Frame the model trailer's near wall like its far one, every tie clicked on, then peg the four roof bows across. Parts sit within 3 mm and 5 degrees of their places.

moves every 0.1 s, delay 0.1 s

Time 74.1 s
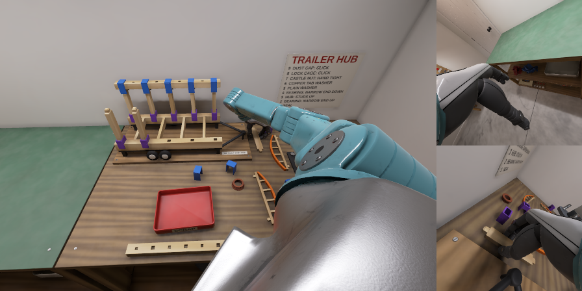C544 R537641412501600509600499504023t515524625i521562625m504562625e548578346 L357584214500600500582500443096t515512623i521394624m504394625e404557136 E446544

R499502499t501516497i500492498m500499499
Rt502523494i499488496m500497498
Rt502522494i499487496m500495498
R500501500t502522493i499485495m500493497
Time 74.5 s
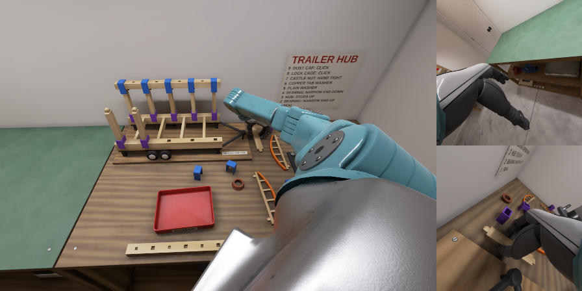C544 R537641412501600509600499504020t515527624i521561625m504563625e548578346 L357584214500600500582500443096t515512623i521394624m504394625e404556135 E446544

R500495500
R500487499
R499473499500498501500
R497460499499495502500e518479504
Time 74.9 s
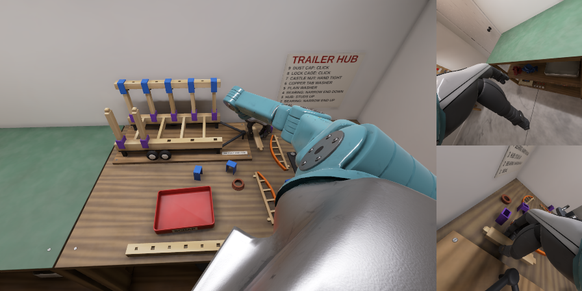C544 R537637411501600509600499504020t515527624i521561625m504562625e551576346 L357584214500600500582500443096t515512623i521394624m504394625e404556135 E446544

R493449498496489506500e523470505
R490444496494483509500
R487441495493478511500
R485439494493475512500
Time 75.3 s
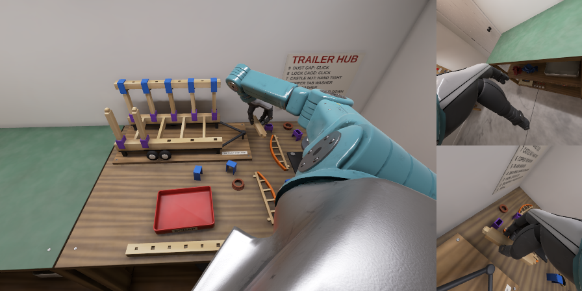C544 R534618410492600504598507519020t515527624i521561625m504562625e559566347 L357584214500600500582500443096t515512623i521394624m504394625e404556135 E446544

R483438494492474512500
R482440495492474513500
R477447496493474515500
R470456497493473517500
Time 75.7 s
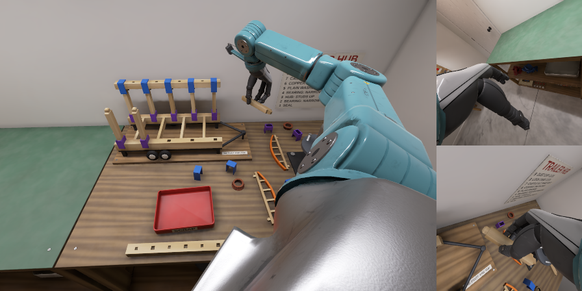C544 R526592407477596487582526551020t515527624i521561625m504562625e566552347 L357584214500600500582500443096t515512623i521394624m504394625e404556135 E446544

R458471498493472521500e481507508
R448484500494472524500e475511509
R443490500495472526500e470514509
R441493499496473527500
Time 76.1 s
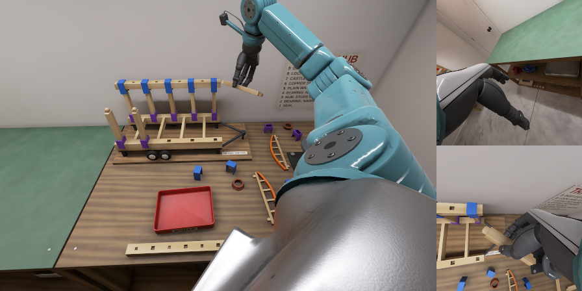C544 R509578405459585465544551574020t515527624i521561625m504562625e558554350 L356584214500600500582500443096t515512623i521394624m504394625e404557135 E446544

R440496497501479530500
R440499494505485533500
R440502491508491535500
R441504489510496537500
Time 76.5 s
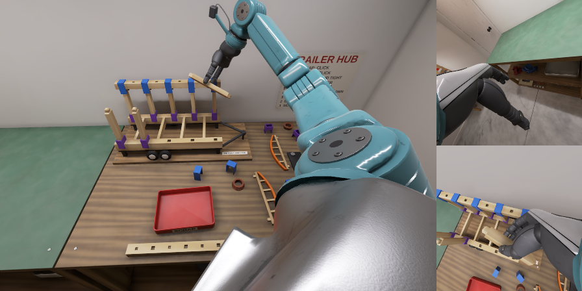C544 R479575403438560449488557581020t515527624i521561625m504562625e548566351 L357584214500600500582500443096t515512623i521394624m504394625e404557135 E446544

R448509485512502537500
R459515481513507536500
R473523476514514533500e502574447
R485530472514520530500e498576431
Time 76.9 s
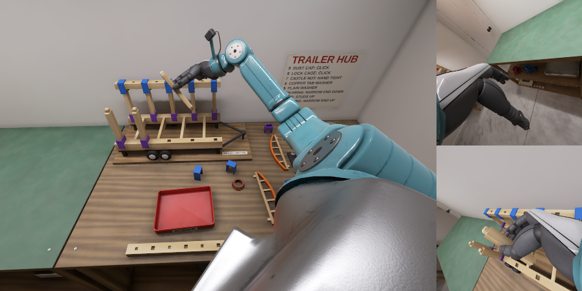C544 R459578397416533457467533588020t515527624i521561625m504562625e548584342 L357584214500600500582500443096t515512623i521394624m504394625e404556135 E446544

R493533470513522528500
R495532472512521525500
R496529480509516517500
R497526489505509510500
